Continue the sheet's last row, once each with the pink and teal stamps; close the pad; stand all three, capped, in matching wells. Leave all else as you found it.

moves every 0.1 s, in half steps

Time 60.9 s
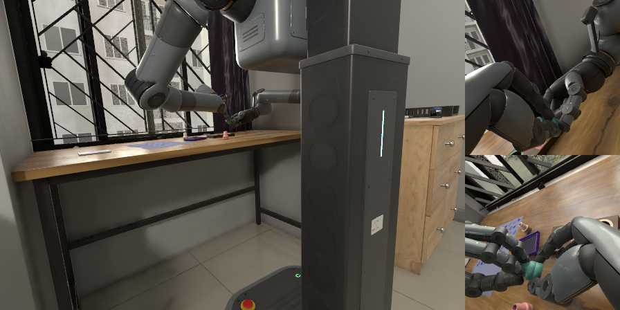C509 R498502537445531422426525562009t518529623i525564625m506545564r486543556e602476492 L496495532536578551499555416004t519468623i524452622m506444625r487460560e445476405

Lt500501500i500499500m500499500
Lt500501500i500498500m500499500
Lt500502500i500497500m500498500
Lt500502500i500497500m500498500
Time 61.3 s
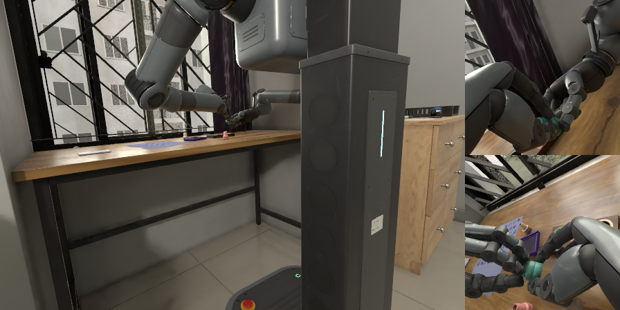C509 R498502537445531422426525562009t518529623i525564625m506545564r486543556e602476492 L496495532536578551499555416009t520471623i524449622m506442626r487460562e445476405

Rt505528489 Lt500504500i500495501m500496500
Lt500504500i500495501m500496500
Lt500502500
Lt500499500i500499500m500499500
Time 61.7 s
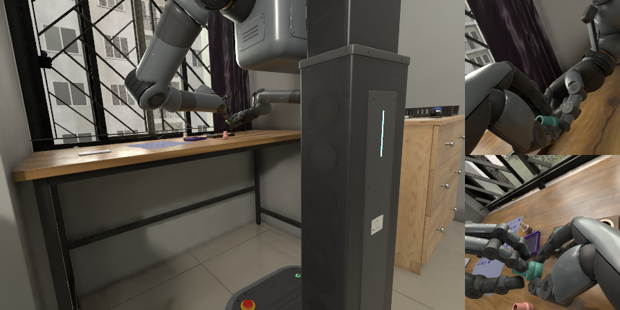C509 R498502537445531422426525562008t517529623i525564625m506545564r486543556e602476492 L496496532536578551499555416017t520475623i524444623m506438625r487460562e445476405

Lt499498500i501494500m500496499r500500502
L498500500t498497500i501493501r500500503
L496500498i501493502r500500504
L496500498i500496502m500499500
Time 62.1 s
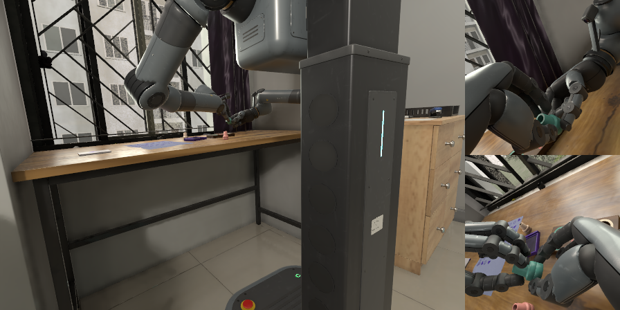C509 R498502537445531422426525562008t517529623i525564625m506545564r486543556e602476492 L496496532536578551499555416019t518472623i525438624m506435625r487460565e445476405

L496500498
Li500499500
hold
L500500500
hold
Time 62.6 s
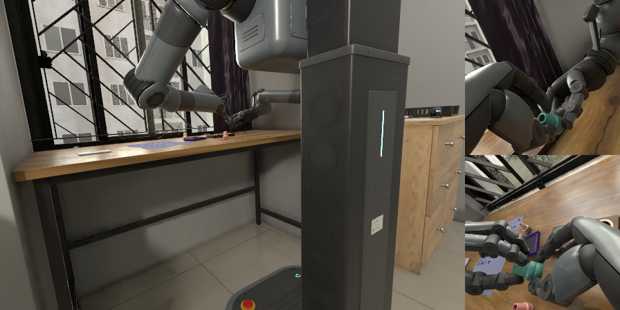C509 R498502537445531422426525562008t517529623i525564625m506545564r486543556e602476492 L495496532536578551499555416020t518472623i525436624m506434625r487460566e444476404

Lt499499501i500502500m500503500
L500500500t499497501i500504500m500505500
Lt499496500i500504500m500505500
Lt500494500i500505500m500505500
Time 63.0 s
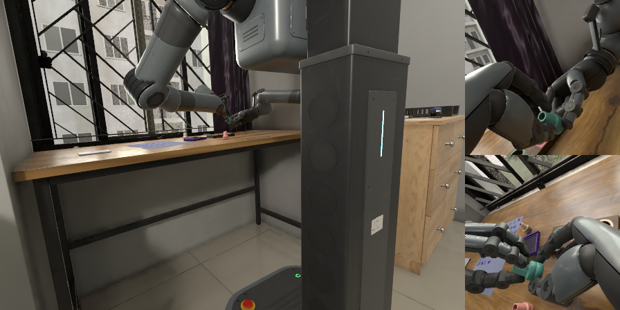C509 R498502537445531422426525562008t517529623i525564625m506545564r486543556e602476492 L495496532536578551499555416015t517470624i525439625m506439625r487460566e444476404

Lt500499500i500505500m500505500
Li500500499m500505500
Li500499500m500505500
Lm500506500
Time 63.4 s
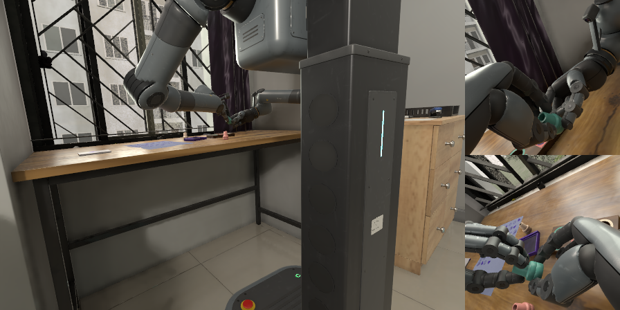C509 R498502537445531422426525562008t517529623i525564625m506545564r486543556e602476492 L495496532536578551499555416012t517470624i525439625m506444625r487460566e444476404

Lt501492498i500503499m500502498
Lt501485496i499507498m500504497r500500498
Lt501485496r500500497
Lt501485495i499507498m500505497
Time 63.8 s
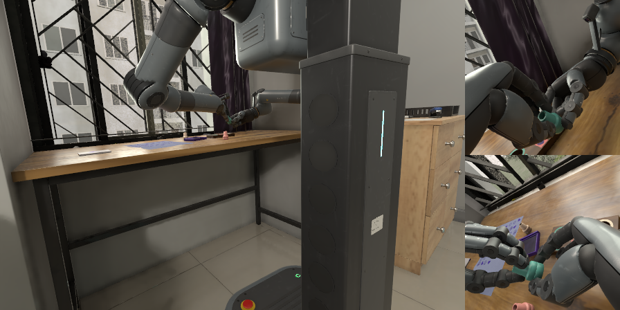C509 R498502537445531422426525562008t517529623i525564625m506545564r486543556e602476492 L495496532536578551499555416009t517468624i525440625m506445624r487460565e444476404

Lt501485495i499508497m500506497r500500497
Lt501485495i499509497r500500497
Lm500506497
Lt502485495i499510497r500500497
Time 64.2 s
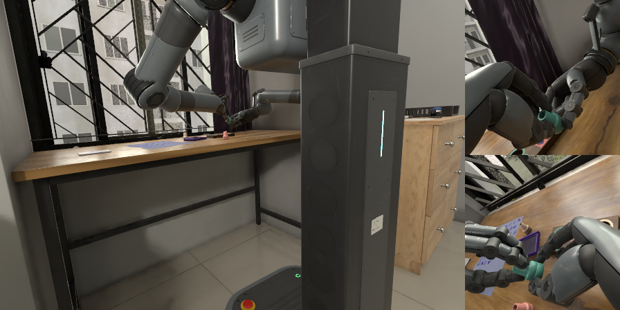C509 R498502537445531422426525562008t517529623i525564625m506545564r486543556e602476492 L495496532536578551499555416008t517467623i525440625m506446624r487460561e444476404

Rt505527489 Lt502484495
Lr500499497
Lm500506497
Lt502483494i499511496
Lm500507497r500499499
